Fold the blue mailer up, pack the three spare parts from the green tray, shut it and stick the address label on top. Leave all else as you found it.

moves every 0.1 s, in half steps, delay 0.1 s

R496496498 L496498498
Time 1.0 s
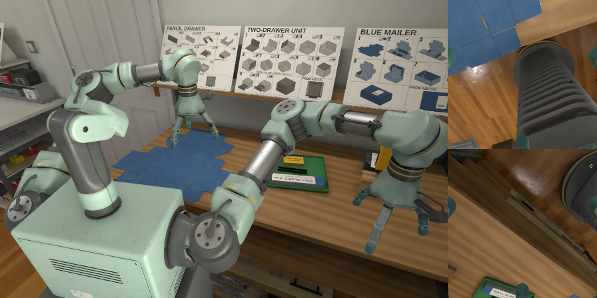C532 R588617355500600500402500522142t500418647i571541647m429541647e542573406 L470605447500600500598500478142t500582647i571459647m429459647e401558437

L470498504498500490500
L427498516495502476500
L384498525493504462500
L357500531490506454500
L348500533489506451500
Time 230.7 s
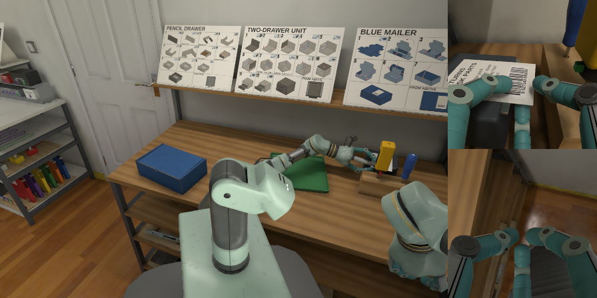C532 R598628332541590512442537427010t500487647i511507647m489506647e585566256 L647660470591521464478451416026t500521646i518489646m482489646e532655456

hold
Lt500496500i497502500m503502500
Lt500495500m504502500
Li496502500m504502500
Lt500495500i496502500m504503500
Lt500495500i496502500m504503500
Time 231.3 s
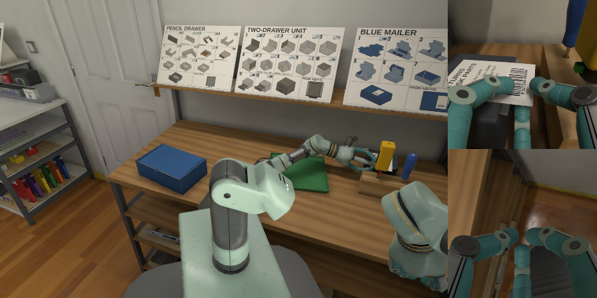C532 R598628332541590512442536427010t500487647i511507647m489506647e585566256 L647660470591521464478451416019t500517646i515491646m485491646e533655456

Li496503500m504503500
Lt500495500i496503500m504502500
Lt500495500i496503500m504502500
Lt500495500i496502500m504502500
Lt500495500i496502500m505503500
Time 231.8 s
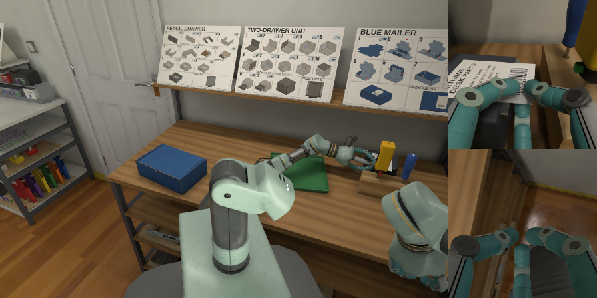C532 R598628332541590512442536427010t500487647i511507647m489506647e585566256 L647660470591521464478451416006t500510647i510494647m490494647e533655456

Lt500500499i495502500m505503500
Lt500501499i495503499m501501499
Lt500491495i489506493m511506492
Lt500483491i482510486m520511485
Li482509486m521512485
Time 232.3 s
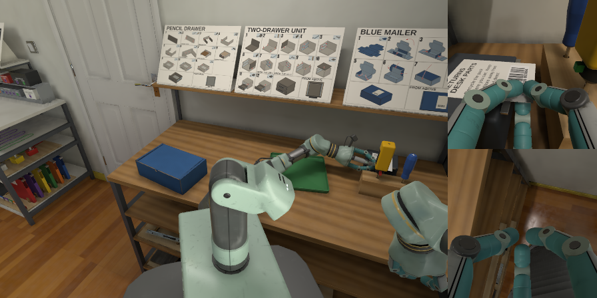C532 R598628332541590512442536427010t500487647i511507647m489506647e585566256 L647660470591521464478451416001t500509646i507497647m492495647e533655456

Lm519512486
Lm519512487
hold
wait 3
L496496500
hold
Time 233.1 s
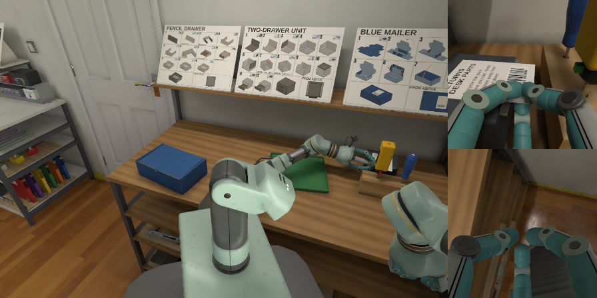C532 R598628332541590512442537427010t500487647i511507647m489506647e585566256 L647660470591521464478451416000t500506646i506497646m493496646e533655456

hold
L496496500t500484490i481511485m521513484
Lt500482489i478512483m523514482
Lt500480487i476514480m525515479
hold
L496494500
L492482499
L488466497
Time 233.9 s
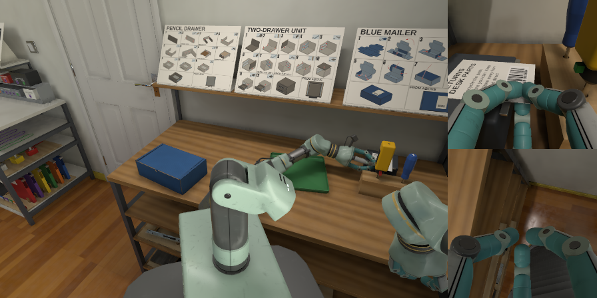C532 R598628332541590512442536427010t500487647i511507647m489506647e585566256 L647660470591521464478451416000t500506646i506497646m493496646e533655456

L478446499
L469432502t500483490i479512484m522514483
L452422509t500486492i483510487m518511487
L436420516
L424436519502498501500
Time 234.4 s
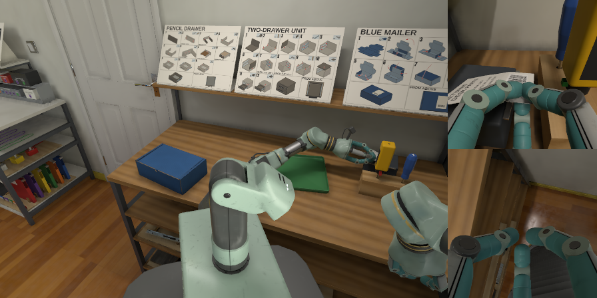C532 R598628332541590512442537427010t500487647i511507647m489506647e585566256 L642650471591521464478451415000t500506646i506497646m493496646e528652459

L417458516501496503500t500486492i483510488e422492527
L414476508503490503500
L413486499505484504500
L412490487508476506500
L411492478510472507500
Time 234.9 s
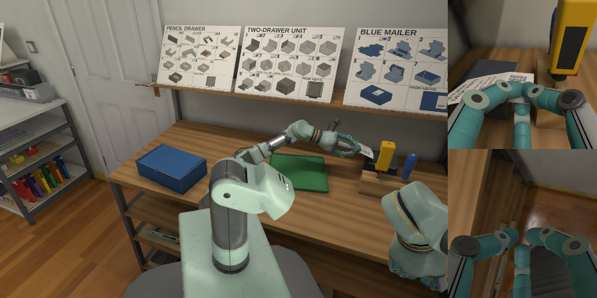C532 R598628332541590512442536427010t500487647i511507647m489506647e585566256 L627643475593523470484452414000t500506646i506497646m493496646e512650465

L419492471512470507500
L428494466511470505500e392420518
L439494464509472504500e407414512
L457494468506480501500
hold
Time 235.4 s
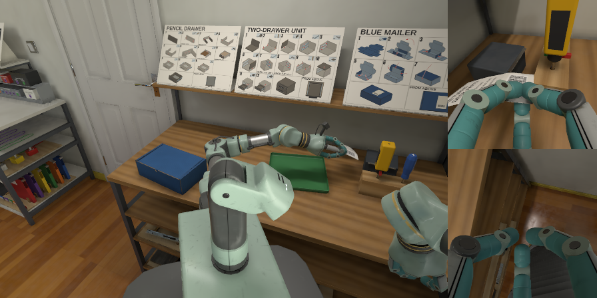C532 R598628332541590512442536427010t500487647i511507647m489506647e585566255 L612643471595529492504459409000t500506646i506497646m493496646e488638470

hold
L494496493
hold
hold
hold
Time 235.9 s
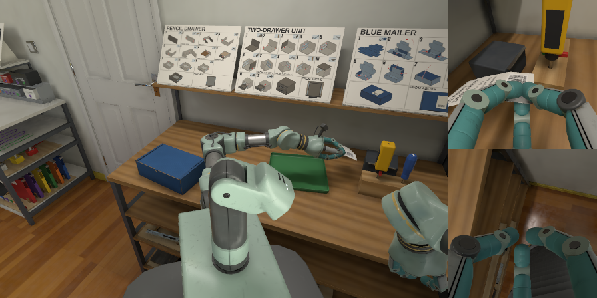C532 R598628332541590512442536427010t500487647i511507647m489506647e585566256 L611643469596528495507459409000t500506646i506497646m493496646e484632470

hold
hold
L483482495502504505500e491486500
L469466491506506511500e485482500
L457452488508510517500e483488499
L463460486e486502498
